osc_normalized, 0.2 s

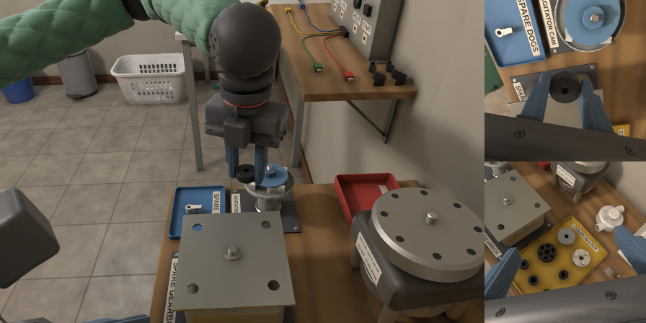R 662 -169 254, 58 51 -64, 80 -49 34, 110. L 705 160 145, 0 0 -100, 93 -37 0, 33. Camera 701 -277 502, 0 79 -61, 100 -1 -2

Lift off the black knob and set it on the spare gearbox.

[0.000, -0.001, 0.000, 0.000, 0.000, 0.000, -1.00, -0.139, -0.211, -0.029, -0.012, 0.005, -0.540, 1.00]
